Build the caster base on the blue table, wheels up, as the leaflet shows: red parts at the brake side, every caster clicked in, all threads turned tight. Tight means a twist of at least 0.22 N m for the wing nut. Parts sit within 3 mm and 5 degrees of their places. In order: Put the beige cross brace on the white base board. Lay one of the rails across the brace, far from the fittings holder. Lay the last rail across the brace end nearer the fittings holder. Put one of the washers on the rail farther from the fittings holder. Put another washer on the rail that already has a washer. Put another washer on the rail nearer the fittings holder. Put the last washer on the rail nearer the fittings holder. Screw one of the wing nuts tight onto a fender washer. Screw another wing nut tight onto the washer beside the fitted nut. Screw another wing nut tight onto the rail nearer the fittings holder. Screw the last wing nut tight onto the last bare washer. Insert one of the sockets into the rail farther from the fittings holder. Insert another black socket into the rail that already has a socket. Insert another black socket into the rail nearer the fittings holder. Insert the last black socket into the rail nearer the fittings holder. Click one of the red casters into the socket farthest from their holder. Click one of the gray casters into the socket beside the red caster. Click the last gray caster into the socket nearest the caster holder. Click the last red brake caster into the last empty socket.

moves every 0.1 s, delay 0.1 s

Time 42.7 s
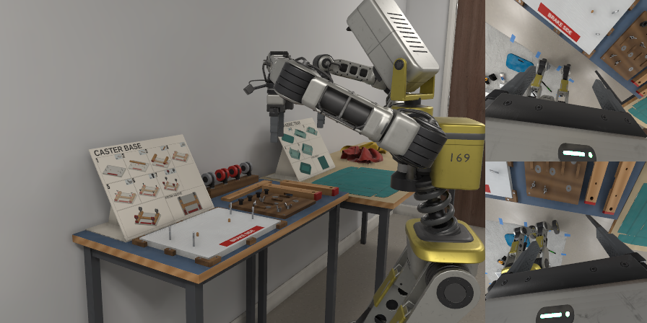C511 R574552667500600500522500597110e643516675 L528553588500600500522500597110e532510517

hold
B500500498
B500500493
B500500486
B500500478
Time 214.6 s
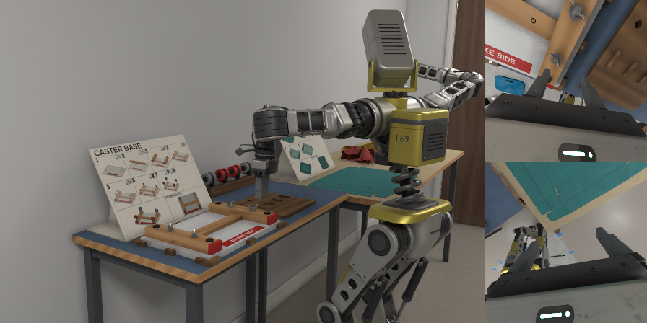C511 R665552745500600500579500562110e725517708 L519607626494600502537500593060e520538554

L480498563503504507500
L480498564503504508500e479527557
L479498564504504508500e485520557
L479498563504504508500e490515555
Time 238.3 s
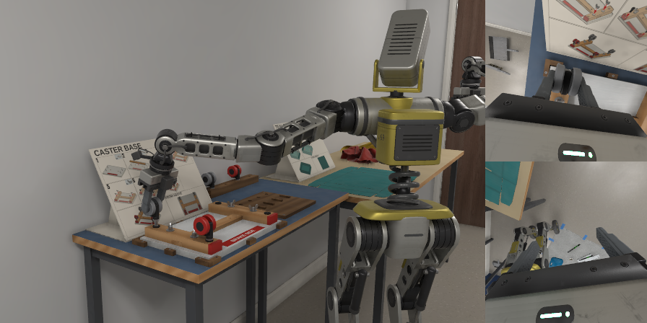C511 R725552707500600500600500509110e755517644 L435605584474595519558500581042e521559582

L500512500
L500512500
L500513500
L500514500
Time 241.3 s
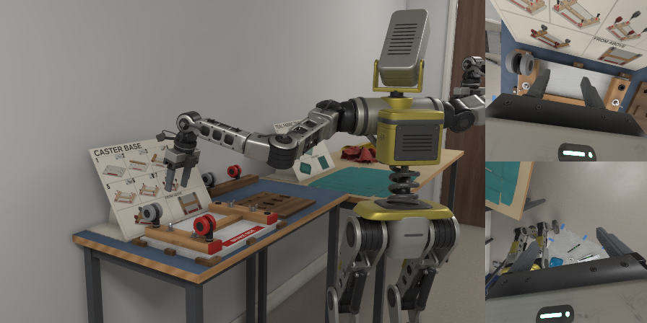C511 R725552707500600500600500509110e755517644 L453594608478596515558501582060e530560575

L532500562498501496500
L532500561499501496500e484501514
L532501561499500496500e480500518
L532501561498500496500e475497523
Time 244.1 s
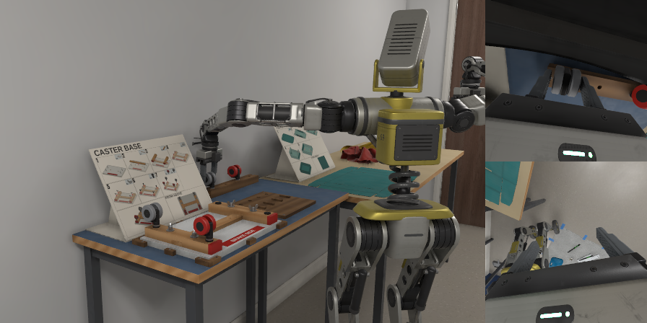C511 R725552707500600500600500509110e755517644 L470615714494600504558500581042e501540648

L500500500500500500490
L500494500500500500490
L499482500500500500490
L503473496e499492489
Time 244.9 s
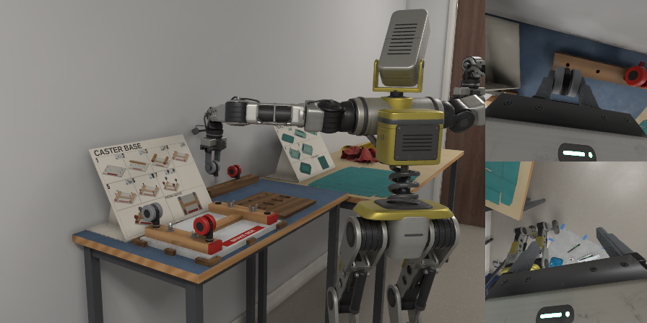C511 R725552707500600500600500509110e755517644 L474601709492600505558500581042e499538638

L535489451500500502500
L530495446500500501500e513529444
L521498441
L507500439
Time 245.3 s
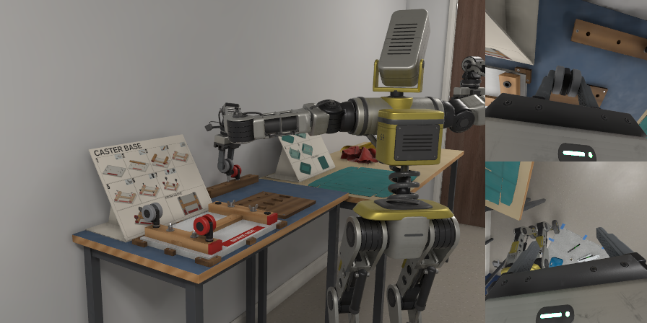C511 R725552707500600500600500509110e755517644 L488596686489599508558500581042e502549613

L490501438e527520452
L480501440e528518459
L477501443e526506464
L480500451e521493470
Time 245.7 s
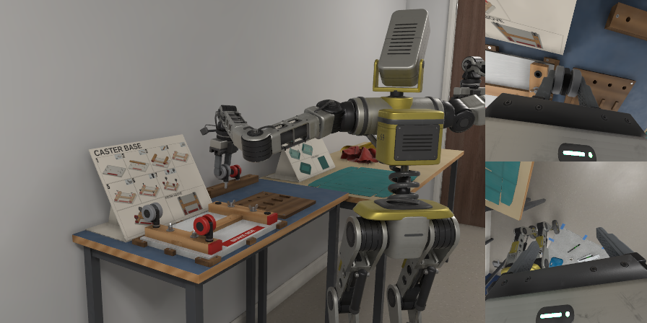C511 R725552707500600500600500509110e755517644 L484596660490599508558500581042e513558592

L485499464
L490499479
hold
hold
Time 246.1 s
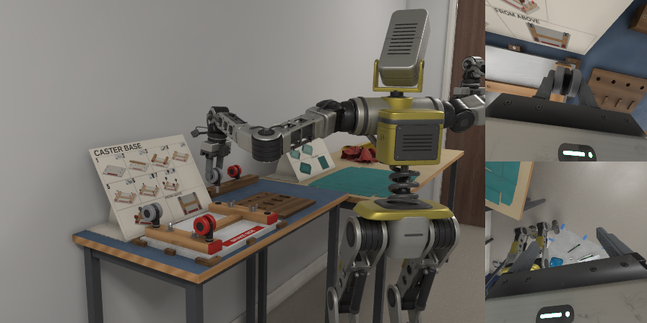C511 R725552707500600500600500509110e755518644 L478596647490599507558500581042e520557583

L500500500
hold
L501504499
L502509497
L502514496
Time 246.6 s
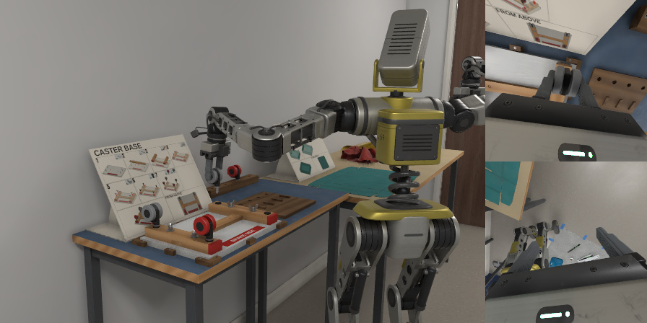C511 R725552707500600500600500509110e755518644 L478596647490599507558500581042e520557582

L502517497
L501516498
L500511500
L500509500
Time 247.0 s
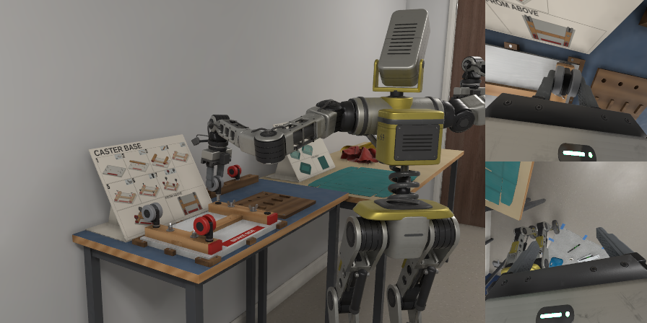C511 R725552707500600500600500509110e755518644 L479603645490599507558500581042e522558581

L500510500e501505501
L500511500
L500512500
L500512500
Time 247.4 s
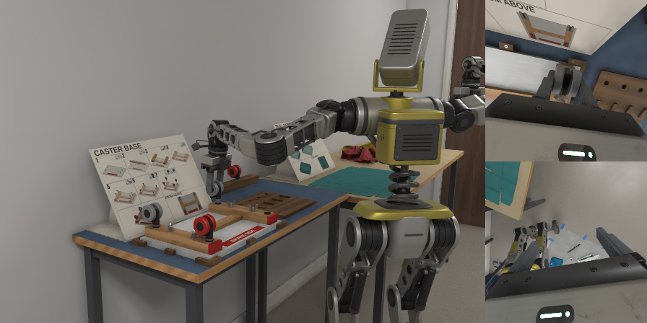C511 R725552707500600500600500509110e755518644 L479607645490599507558500581042e523559581

L500512500
L500514500
hold
L501511500
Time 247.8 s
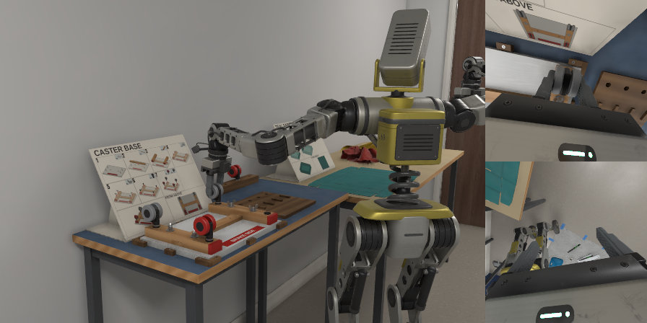C511 R725553706500600500600500509110e755517644 L478609645489599507558500581042e523559581

L501507500
L501503500
L501500500
L501499500
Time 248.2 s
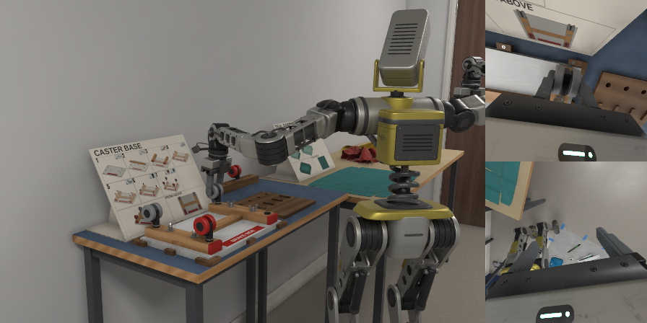C511 R725553707500600500600500509110e755518644 L478609645489599507558500581042e523559580

hold
hold
L501499500500500499518
hold
hold
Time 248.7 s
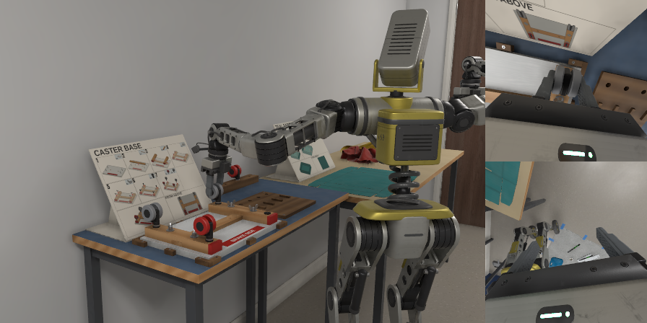C511 R725552707500600500600500509110e755517644 L479609645489599508558500581050e523559580

hold
L500495500e499502502
L501488499e500500500
L502479499e500497499
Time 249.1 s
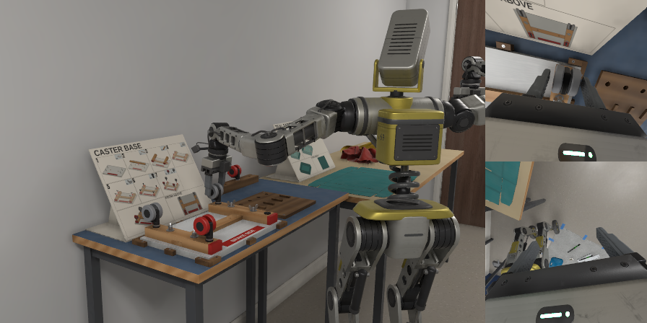C511 R725552707500600500600500509110e755517644 L479608645490599507558500581060e523559580

L503470498500500501500e499495499
L504470503e496495502
L506479511
L509488526500500499500
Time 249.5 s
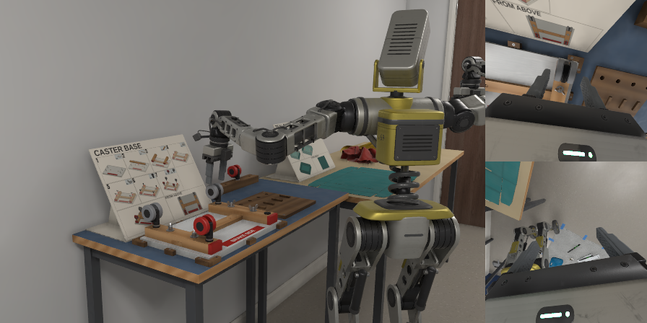C511 R725553707500600500600500509110e755518644 L480597645489599508558500581060e522557580

L514495542
L518499554499500499500e471492534
L521501561499500499500e468489545
L519501564e469484552
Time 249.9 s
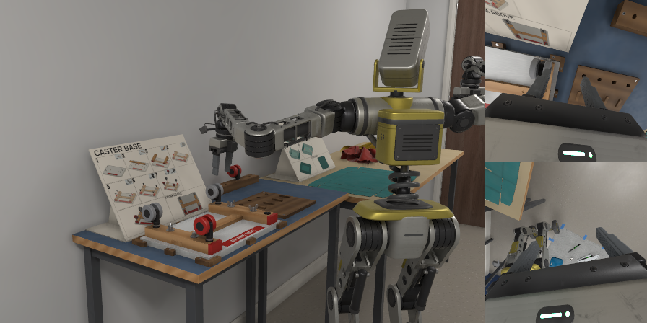C511 R725552707500600500600500509110e755518644 L485594658490599507558500581060e513554591

L516501565500500499500e473482555
L512502566500500498500
L508503567
L505504568500500499500
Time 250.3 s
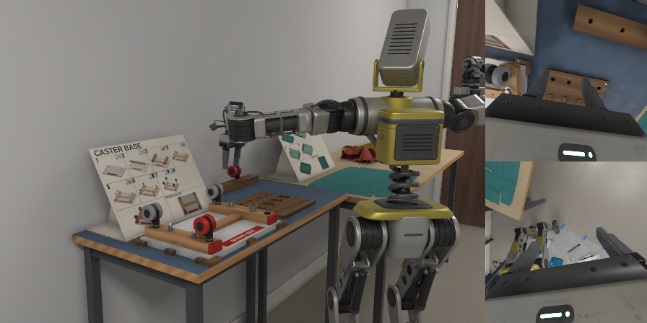C511 R725552707500600500600500509110e755517644 L493595690492600505558500581060e501546615

L504504568
L503504568500500499500
L502505568
L502505566e520489567
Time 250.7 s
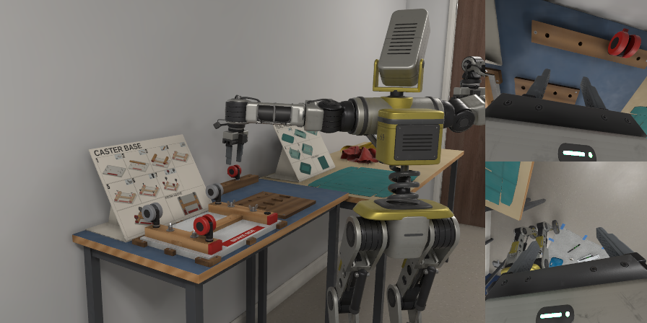C511 R725552707500600500600500509110e755518644 L496596719493600504558501581060e500537644

L502504562501500499500
L500510552
L499524536500501500500
L497532521
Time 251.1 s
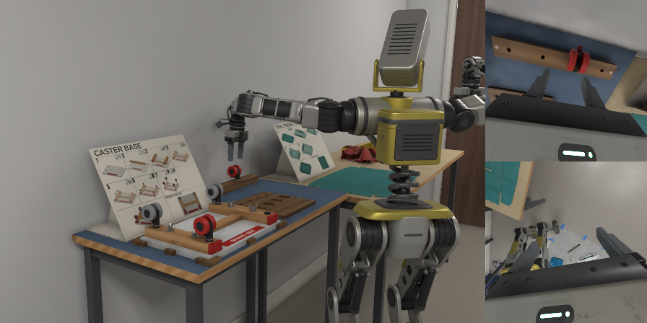C511 R725552707500600500600500509110e755518644 L497599745495600504558500582060e511535672

L497533509
L496527503
L497518501501500500500
L499509500
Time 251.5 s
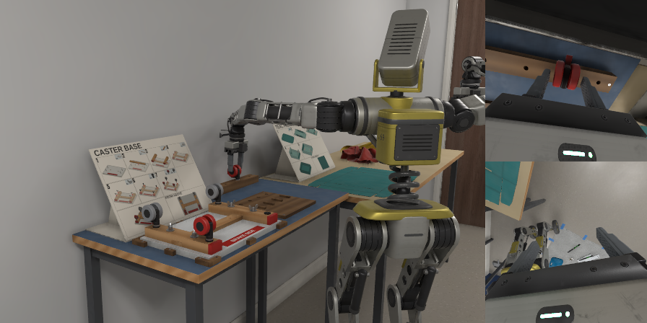C511 R725552707500600500600500509110e755518644 L496612751495600504559500581060e517542680

hold
L499501499
hold
hold
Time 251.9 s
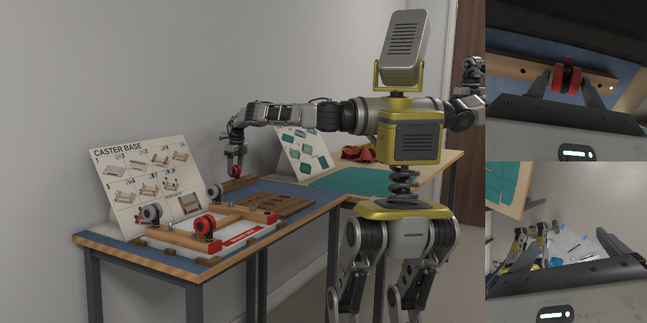C511 R725552707500600500600500509110e755518644 L496614751495600504559500581060e517543680

hold
L500500500500500500460
L500500500500500500460
L500500500500500500460
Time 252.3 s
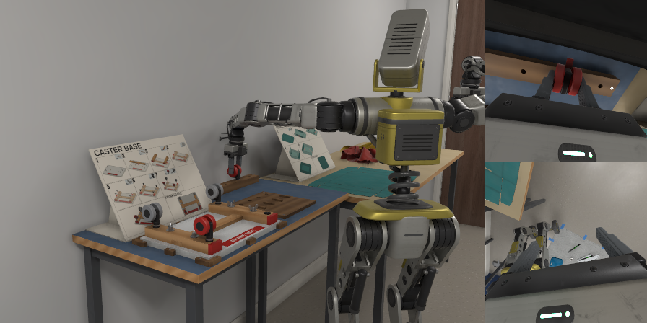C511 R725552707500600500600500509110e755518644 L496615750495600504558500581042e517543680

L500500500500500500490
L500498500500500500490
L500488500500500500490
L500477499
L507470492e490480486
L515469483501500501500
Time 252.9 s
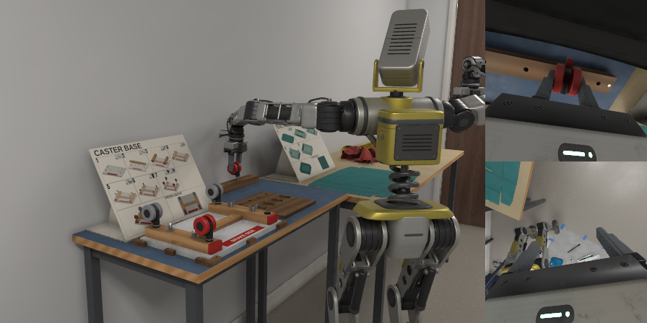C511 R725552707500600500600500509110e755518644 L496611750495600504559500581042e516541679

L522474472501501502500
L527480465501502502500
L530486459501506502500
L533490453501512501500
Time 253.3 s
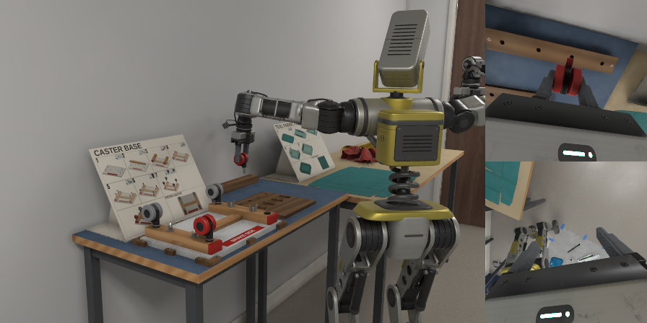C511 R725552707500600500600500509110e755518644 L505599740492599506560500580042e507534665

L534495448500517500500
L534498447499519500500
L533500448499520500500
L533500448499521499500
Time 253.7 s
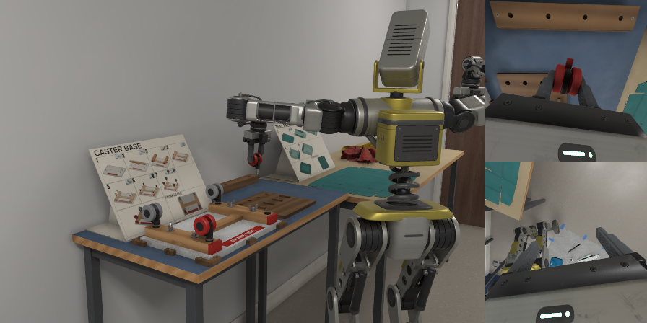C511 R725552707500600500600500509110e755518644 L517596721492599509574500568042e500536645

L532500448499520499500
L532500450500520500500
L526501458499517500500
L519500470499512500500
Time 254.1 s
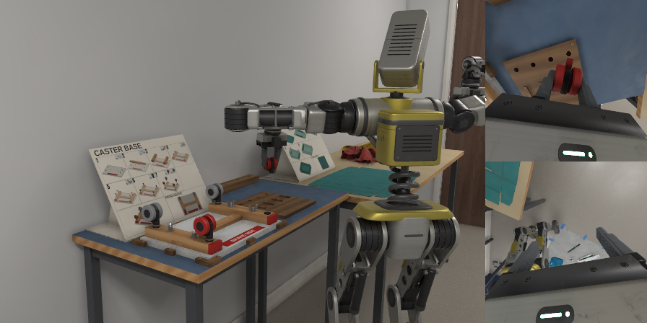C511 R725552707500600500600500509110e755518644 L533596696495599512592500540042e499542627

L511501483499507499500
L504501493
hold
hold
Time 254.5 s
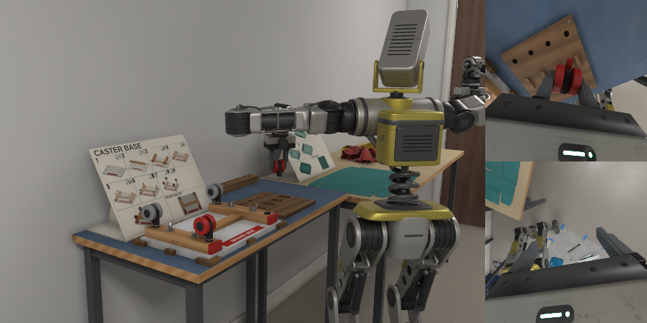C511 R725552707500600500600500509110e755518644 L538596687497599512596500528042e500544620

hold
B500500504
B500500513
B500500525
R499500501 B500500538
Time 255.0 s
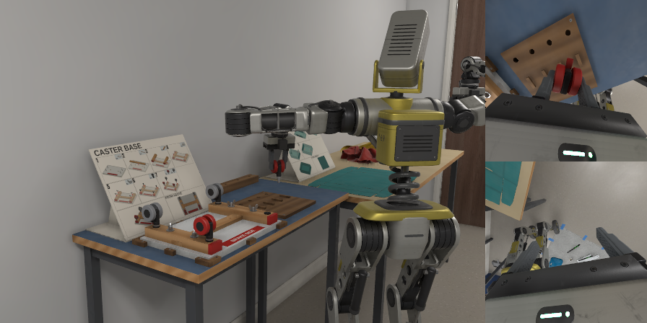C511 R724552708500600500599500511110e755518646 L537596686497599511595500530042e500544618

B500500549
L500499499 B500500559
L500499499 B500500566
B500500572
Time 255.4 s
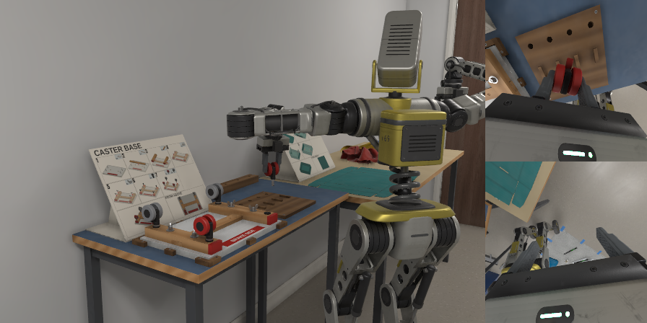C511 R713552719500600500597500522110e750517664 L530596674495599511591500541042e502544600

B500500575
R499500500 B500500576
B500500575
R500500500 B500500572
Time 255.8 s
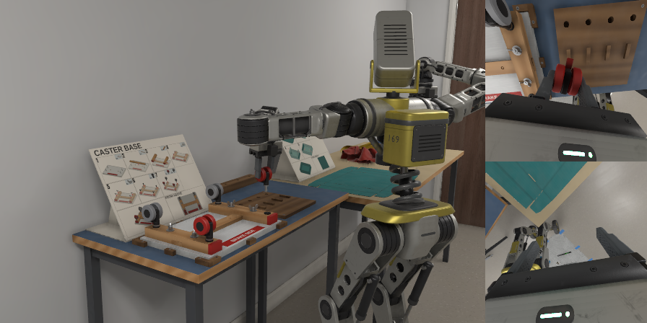C511 R687552736500600500589500546110e739517689 L521596648493599510578500562042e511544572

B500500567
L500500500 B500500559
B500500550
B500500539
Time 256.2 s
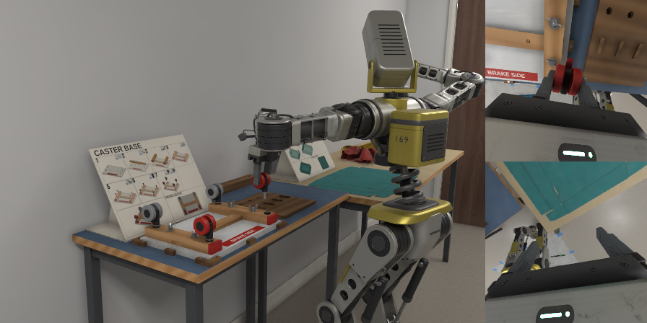C511 R664552745500600500578500563110e723517710 L519596626491599508564500577042e524544549

R501500500 B500500527
B500500515
R502500500 L500500501
R501500500
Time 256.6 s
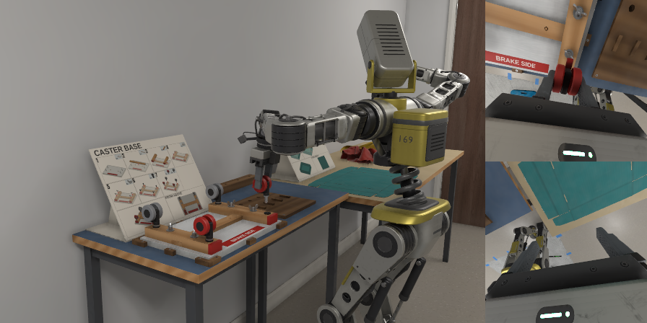C511 R653552748500600500572500569110e715517718 L519596616490599507557500582042e531544540

hold
hold
L502506500
L503512499
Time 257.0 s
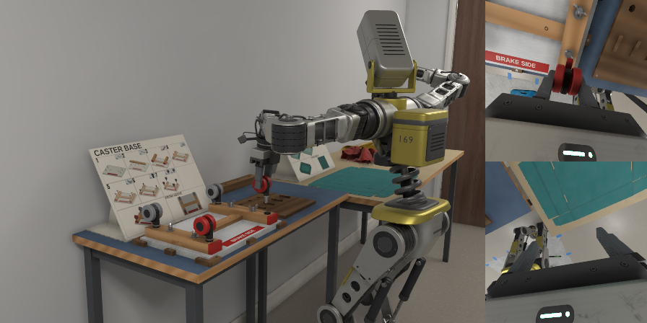C511 R653552748500600500572500569110e716518718 L519596616490599507557500582042e531544540

L503515499
L502516499
L501514500
L501510500
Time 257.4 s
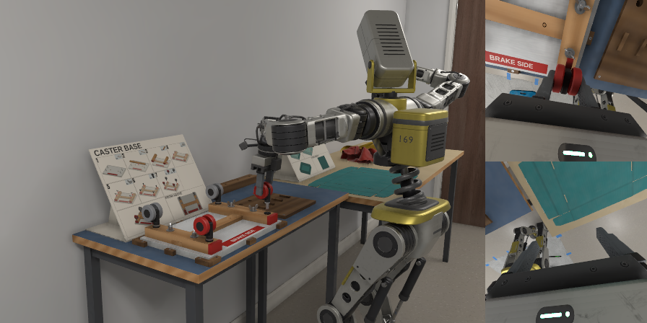C511 R653552748500600500572500569110e716518718 L520602616490599507557500582042e531544540

L500509500
L500511500
L500512500
L500512500
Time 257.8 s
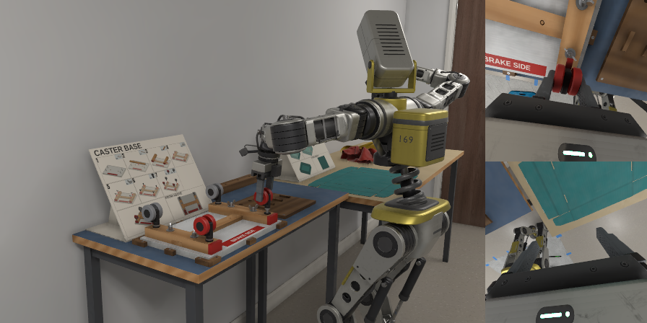C511 R653552748500600500572500569110e716518718 L520607616490599507557500582042e531544540

L500512500
L501513499
L501513499
L501512499
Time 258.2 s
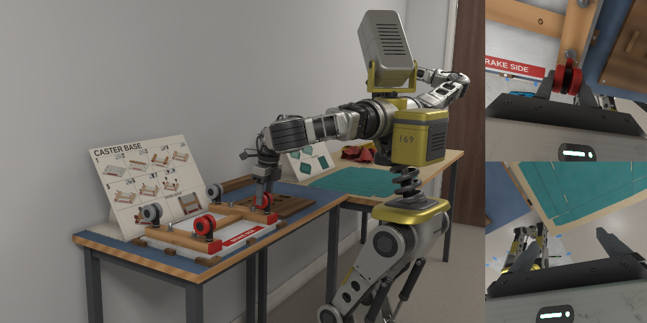C511 R654552748500600500572500569110e716518718 L520609616490599507557500582042e530543541

L501509499
L501504499
L501501499
L501499499
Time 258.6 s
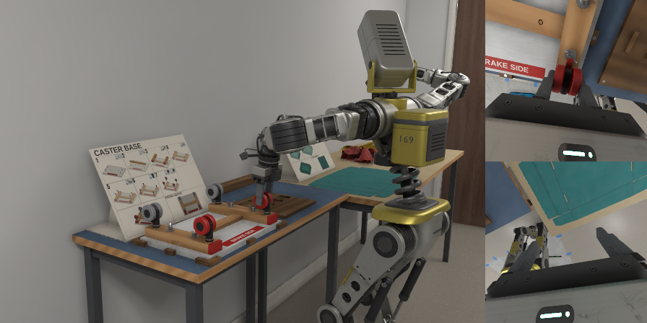C511 R653553748500600500572500569110e716518718 L520610616489599507557500582042e530544541

L501498500
hold
hold
L500500500500500500500
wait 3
L500500500500500500518
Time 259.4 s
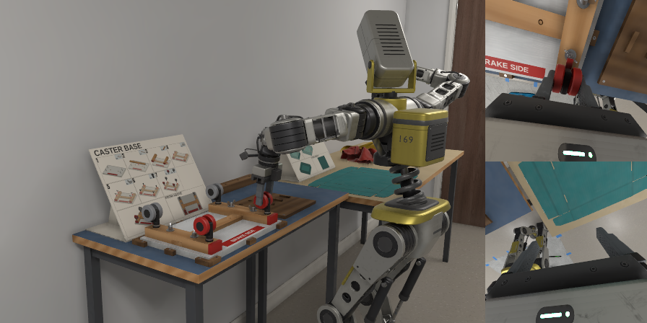C511 R653552748500600500572500569110e716518718 L520610616489599507557500582042e531544541

hold
hold
hold
L501497500
L502490499500500499500
